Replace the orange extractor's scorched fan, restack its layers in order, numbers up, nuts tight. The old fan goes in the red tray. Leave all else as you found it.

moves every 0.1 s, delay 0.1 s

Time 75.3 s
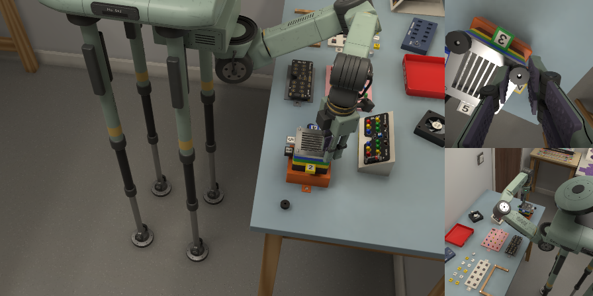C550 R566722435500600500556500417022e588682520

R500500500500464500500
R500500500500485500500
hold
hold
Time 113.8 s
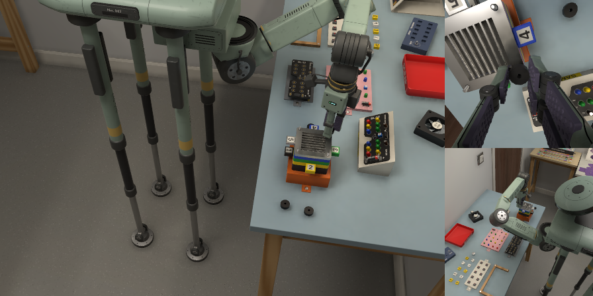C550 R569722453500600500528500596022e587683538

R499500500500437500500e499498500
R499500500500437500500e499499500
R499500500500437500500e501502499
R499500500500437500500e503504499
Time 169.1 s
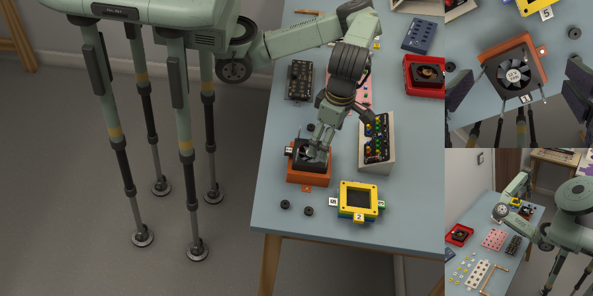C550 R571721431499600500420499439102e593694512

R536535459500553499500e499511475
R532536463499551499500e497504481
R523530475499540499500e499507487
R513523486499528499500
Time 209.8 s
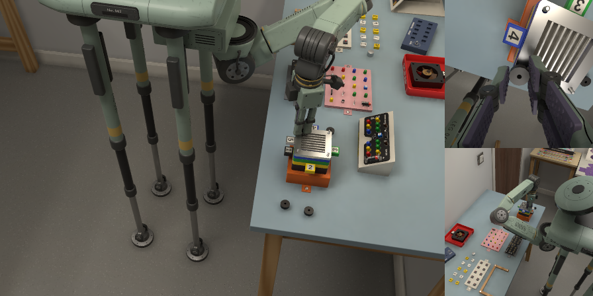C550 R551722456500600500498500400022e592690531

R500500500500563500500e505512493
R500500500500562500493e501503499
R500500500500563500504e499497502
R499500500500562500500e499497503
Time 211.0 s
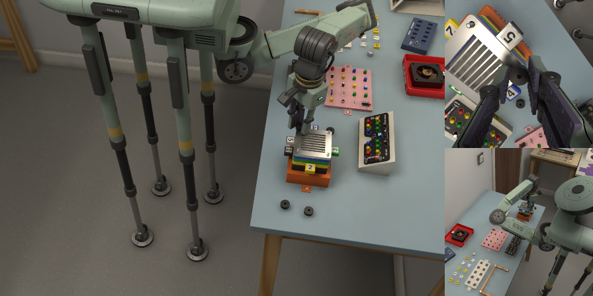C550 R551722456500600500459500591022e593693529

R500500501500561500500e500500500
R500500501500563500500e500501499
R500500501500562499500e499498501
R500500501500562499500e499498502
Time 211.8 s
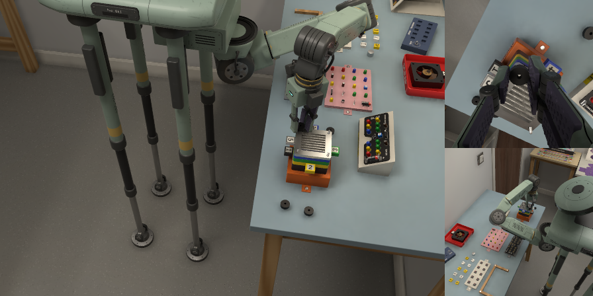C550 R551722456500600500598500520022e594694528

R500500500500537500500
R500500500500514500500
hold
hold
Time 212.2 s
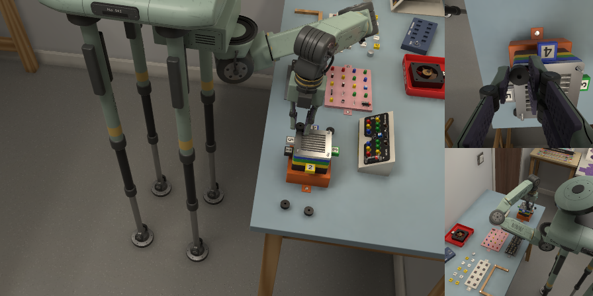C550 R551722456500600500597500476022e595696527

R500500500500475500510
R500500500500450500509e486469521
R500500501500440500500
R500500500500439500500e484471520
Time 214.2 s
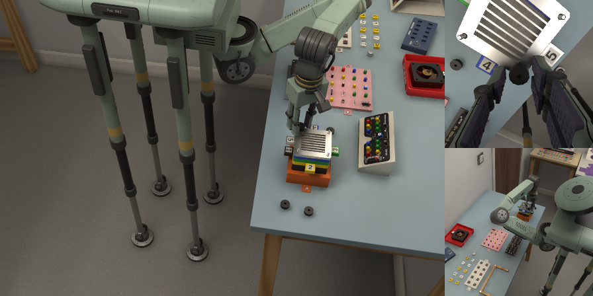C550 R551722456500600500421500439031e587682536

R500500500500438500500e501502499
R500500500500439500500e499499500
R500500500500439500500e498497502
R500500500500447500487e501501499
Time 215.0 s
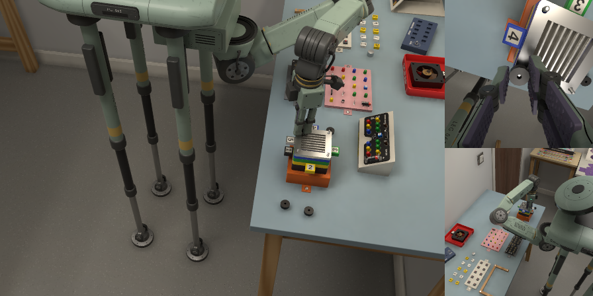C550 R551722456500600500498500400022e592691531

R499500500500563500493e503506496
R499500500500563500504e500500500
R499500500500562500500e500500500
R499500501500563500500e500501500
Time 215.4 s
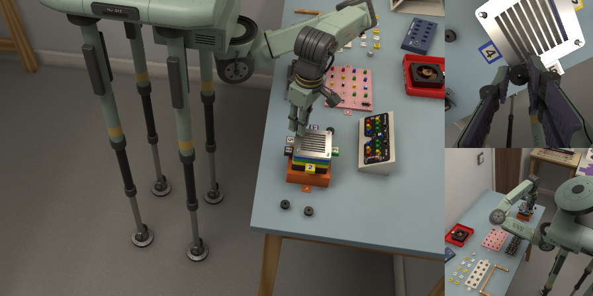C550 R551722456500600500420500440022e593693529

R499500501501561500500e500499501
R499500501501562500500e499498500
R499500501501563500500e500499500
R500500501500563500500e500501499
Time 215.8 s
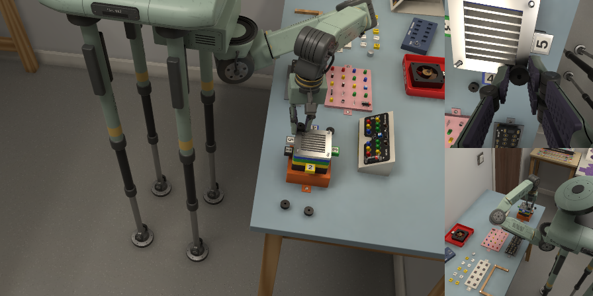C550 R551722456500600500403500525022e593693529

R500500501500561500500e501502499
R500500501501562500500e500500499
R500500501501562500500e500500499
R500500501500562500500e499499501
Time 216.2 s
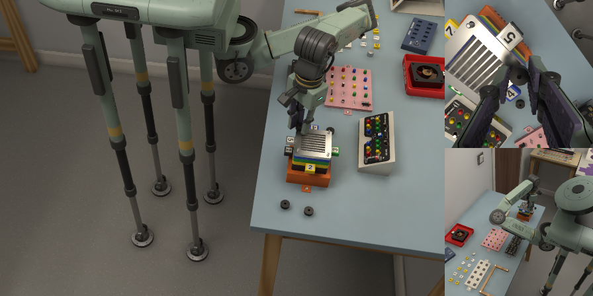C550 R551722456500600500459500591022e593693529

R500500501500561500500e498496502
R500500501500561499500e498496502
R500500501500562499500e499498501
R501500501500563500500e499499500
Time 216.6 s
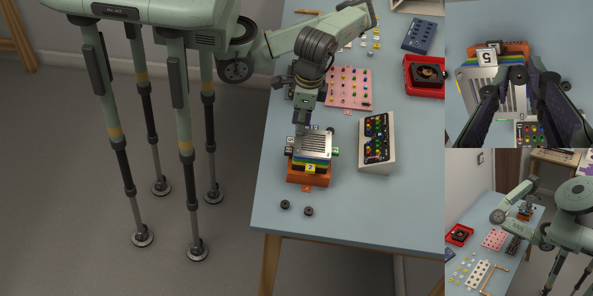C550 R551722456500600500545500589022e593693530

R501500501501562500500e500500500
R501500500501562500500e501501499
R501500500500562499500e502504496
R500500500500557499500e506514490
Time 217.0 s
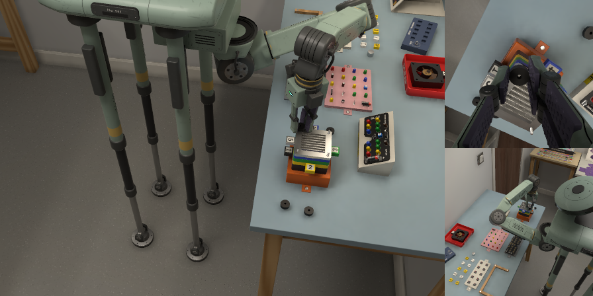C550 R551722456500600500598500521022e594693529

R500500500500538500500
R500500500500515500500
hold
hold
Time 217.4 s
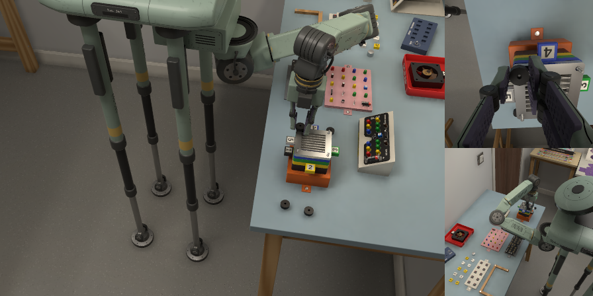C550 R551722456500600500597500476022e595697526

R500500500500475500510
R500500500500450500509e487469521
R500500500500439500500
R500500500500437500500
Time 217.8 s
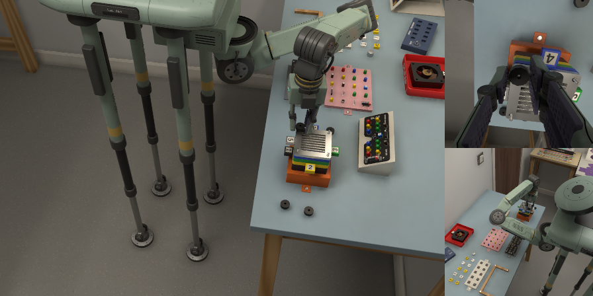C550 R551722456500600500598500521031e591687532

R501500500500438500500e488480513
R500500500499438500500e495493505
R500500500499439500500e501502500
R500500500500439500500e502502499
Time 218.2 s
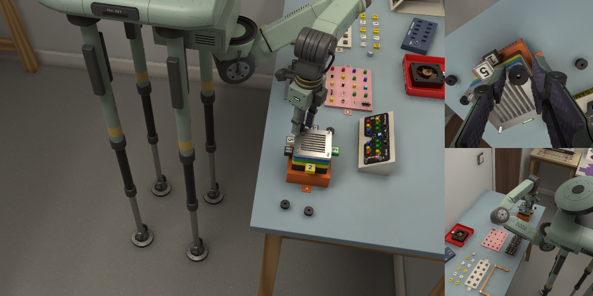C550 R551722456500600500544500590031e587682536

R500500500500438500500e501502499
R500500500500438500500e500500500
R500500500500437500500e500500501
R500500500500437500500e499498501
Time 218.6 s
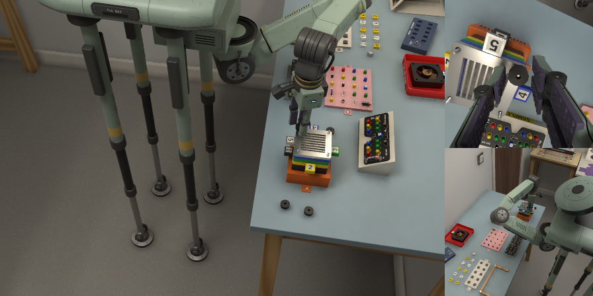C550 R551722456500600500458500591031e588682536

R500500500500438500500e501502500
R500500500499439500500e502503499
R500500500499438500500e501502500
R500500500500437500500e498497502
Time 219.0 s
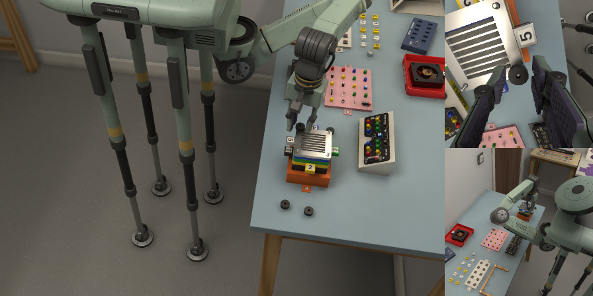C550 R551722456500600500403500525031e588683536

R500500500500437500500e500500499
R500500500500438500500e501501499
R500500500500438500500e500499500
R500500500500438500500e498497501
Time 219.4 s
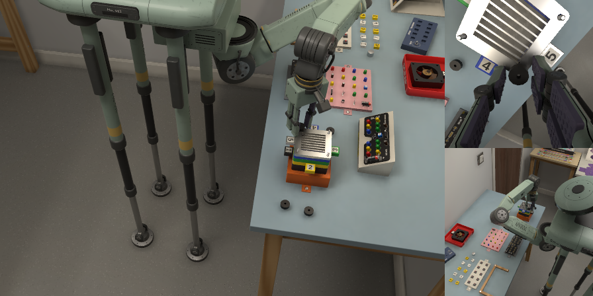C550 R551722456500600500421500439031e588682536

R500500500500439500500e500500500
R500500500500439500500e501502499
R500500500500439500500e500501500
R500500500500447500487e498498501
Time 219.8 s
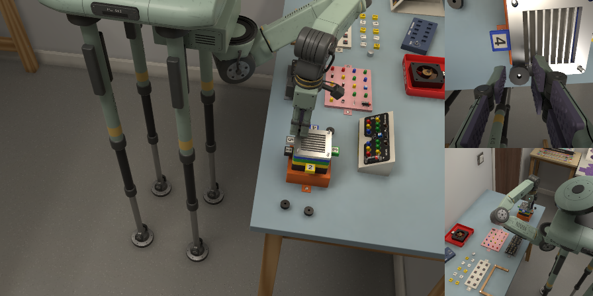C550 R551722456500600500499500400031e587682536

R500500500500488500500e507510494
R500500500500533500500
R500500500500558500500
R500500500500562500500e511524485
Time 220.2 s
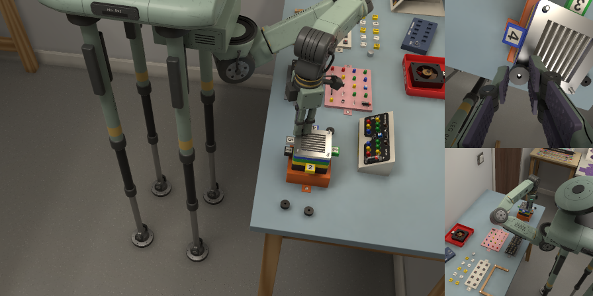C550 R551722456500600500497500400022e592690531

R500500500500562500500e504510494
R500500500500562500493e500501498
R500500500500562500504e500499500
R500500500500563500500e500500500
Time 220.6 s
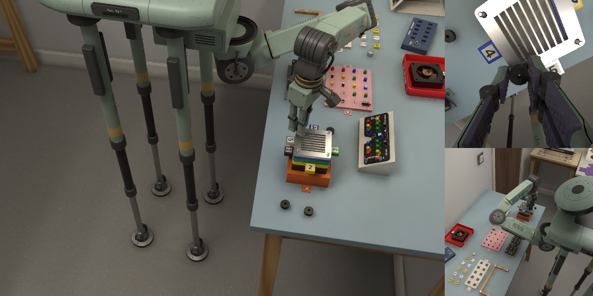C550 R551722456500600500420500440022e593693529

R500500500500562500500e500500500
R500500500501563500500e500500499
R500500500500561500500e501503498
R500500501500562500500e499499501
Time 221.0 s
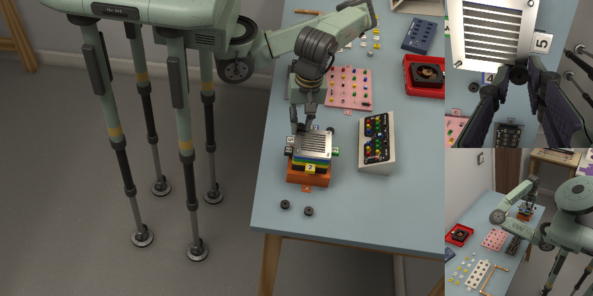C550 R551722456500600500403500525022e593693529

R500500501500561500500e499497502
R500500501500562499500e499498501
R500500501500562499500e500500500
R500500501500562500500e499499500
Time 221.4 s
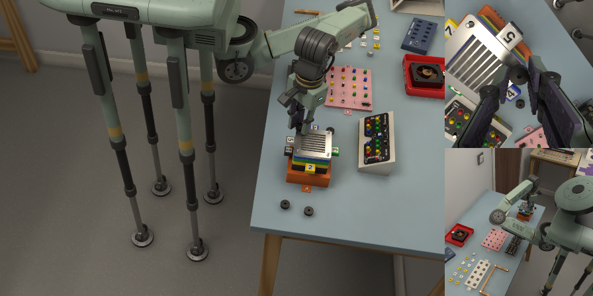C550 R551722456500600500458500591022e593693529

R500500501500563500500e499498501
R500500501500562500500e499499500
R500500501500561500500e500501499
R500500501500562500500e500501498
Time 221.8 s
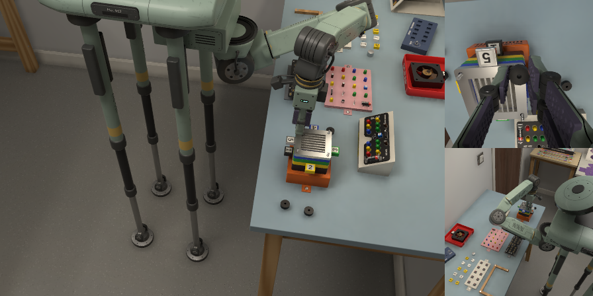C550 R551722456500600500545500589022e593693529

R500500501500562499500e500501497
R500500501500563499500e501502498
R500500501501562500500e501502498
R500500501501558500500e503508493
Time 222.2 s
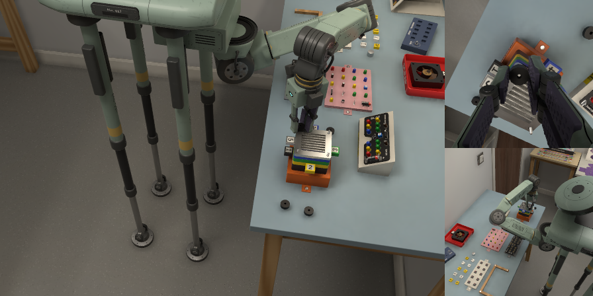C550 R551722456500600499598500521022e594694529

R500500500500538500500
R500500500500514500500
hold
R500500500500500500500
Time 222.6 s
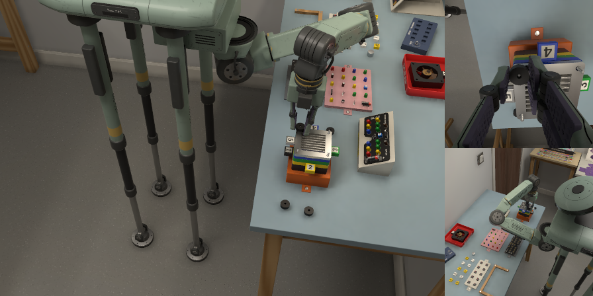C550 R551722456500600500597500476022e595697527

R500500500500496500510
R500500500500475500509
R500500500500452500500e487470520
R500500501500441500500
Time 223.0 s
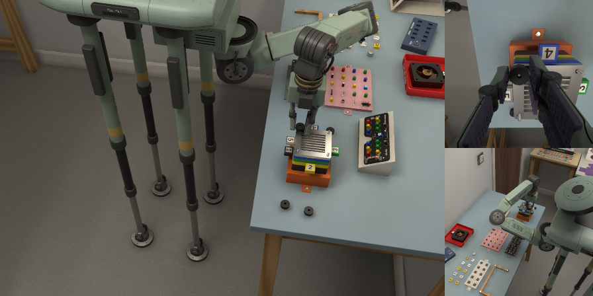C550 R551722456500600500600500500030e592691530

R500500501500439500500e484471519
R501500500500439500500e491486509
R501500499499438500500e496494504
R500500500499437500500e498497502
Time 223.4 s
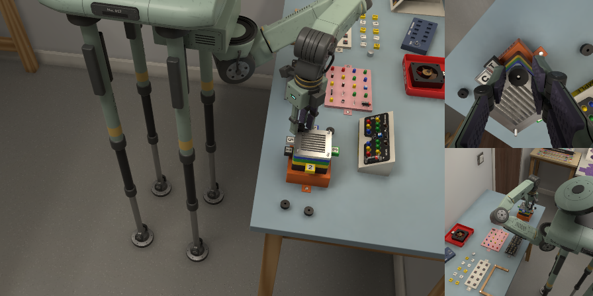C550 R551722456500600500563500578031e588683536

R500500500500439500500e501501500
R500500500500439500500e501502498
R500500500500437500500e500500500
R500500500500438500500e499498501
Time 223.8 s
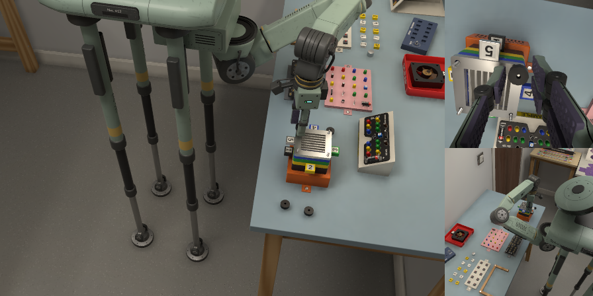C550 R551722456500600500480500598031e588682536

R500500500500438500500e500499501
R500500500500438500500e500500500
R500500500500438500500e502503499
R500500500500437500500e502503499
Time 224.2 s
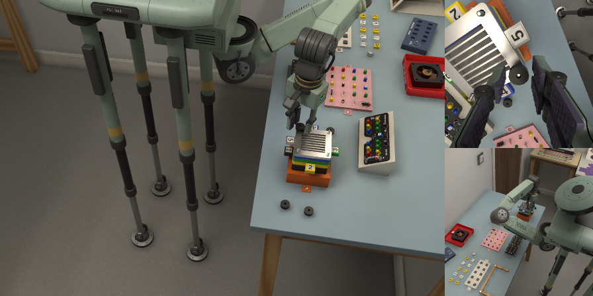C550 R551722456500600500411500545031e588682536

R500500500500437500500e500501500
R500500500500438500500e499498502
R500500500500437499500e501501500
R500500500500437499500e502502499
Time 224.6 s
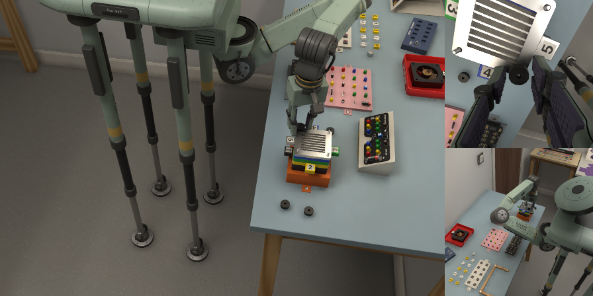C550 R551722456500600500409500458031e588682536

R500500500500438500500e500500501
R500499500500438500500e498497502
R500500500500438500500e500500500
R500500500500438500500e500499501
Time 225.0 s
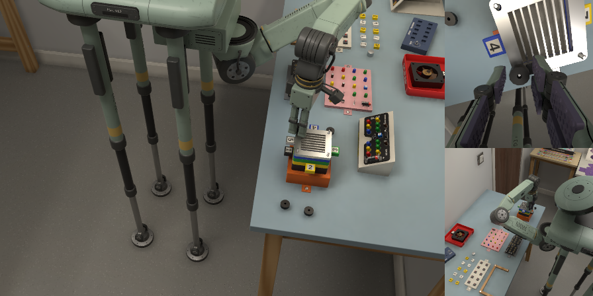C550 R551722456500600500475500403031e587682536

R500500500500445500481e502502499
R500500500500487500500e510517491
R500500500500533500500
R500501500500557500500e515530481
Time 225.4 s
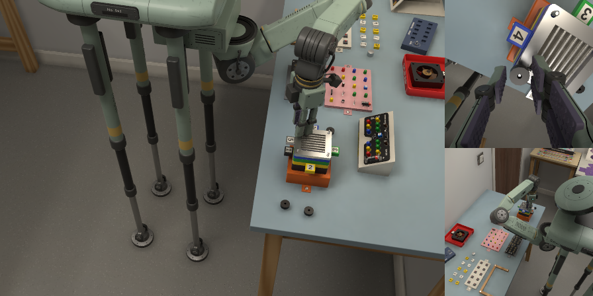C550 R551722456500600500519500402024e591688532

R500500500500562500500e509518488
R500500500500564500500e504508495
R500500500500564500500e501502499
R500500500500563500500e500501500
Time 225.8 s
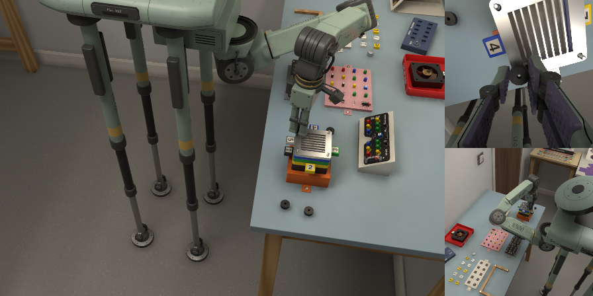C550 R551722456500600500435500424022e593693529

R499500500500561500500e500500500
R499500501500561500500e500499501
R500500501500562500500e498496503
R500500501500562500500e498496503
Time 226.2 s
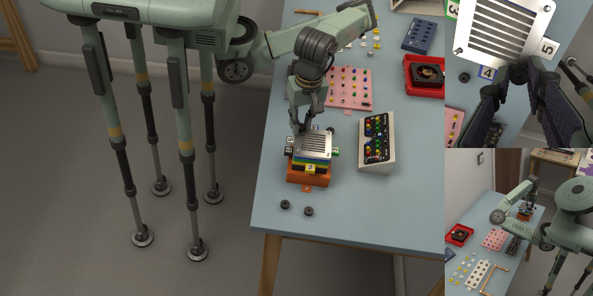C550 R551722456500600500400500502021e593693530

R500500501500562500500e499498501
R500500501500562500500e500500499
R500500501500562500500e500501499
R500500501500562499500e500501499
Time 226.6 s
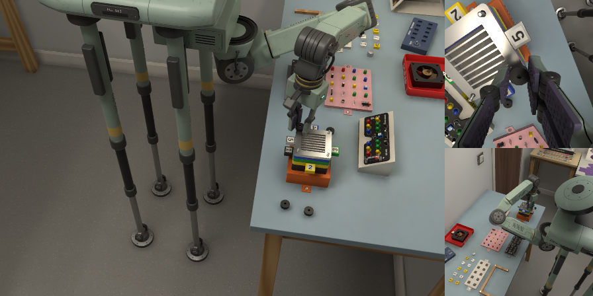C550 R551722456500600500440500580021e593693529

R500500501500561499500e500501499
R500500501500563500500e500501499
R500500501500563500500e500500500
R500500501500562500500e500499501
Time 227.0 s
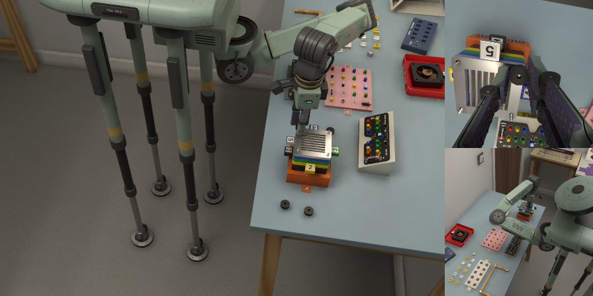C550 R551722456500600500534500594021e593693529

R500500501500564500500e499499499
R500500501501563500500e500501499
R500500501500563500500e501503499
R501500500500563499500e502505496
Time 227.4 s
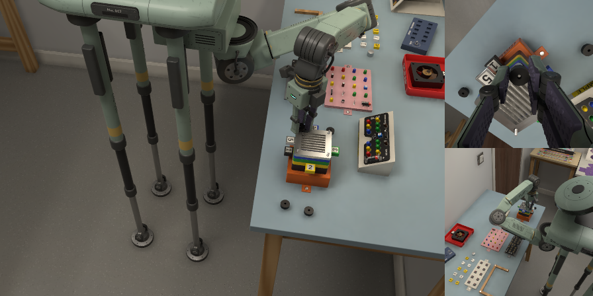C550 R551722456500600500590500543023e593693529

R500500500500559499500e506514489
R500500500500540500500
hold
hold
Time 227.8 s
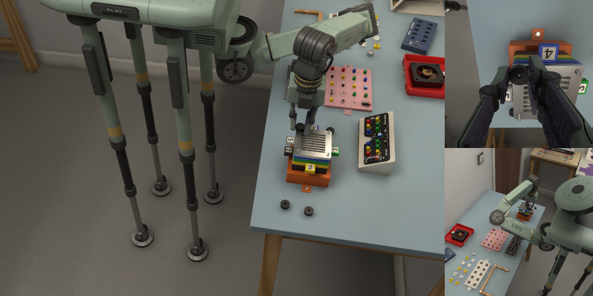C550 R551722456500600500597500478022e595698526

hold
R500500500500500500510
R500500500500500500509
hold
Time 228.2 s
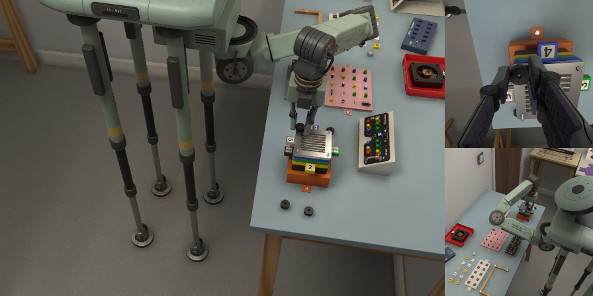C550 R551722456500600500597500476028e595698526

hold
hold
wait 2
R500500500500496500500
R500500500500475500500
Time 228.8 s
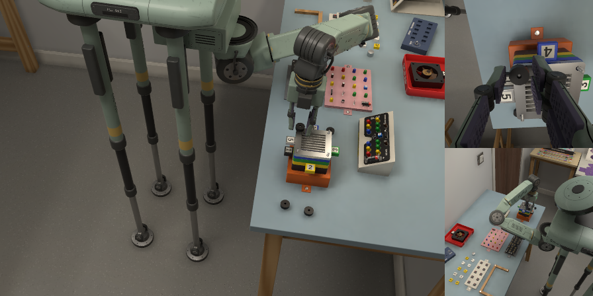C550 R551722456500600500597500477031e595698526

R500500500500452500500e488471520
R500500501500441500500
R500500501500439500500
R500500500500438500500e488479513
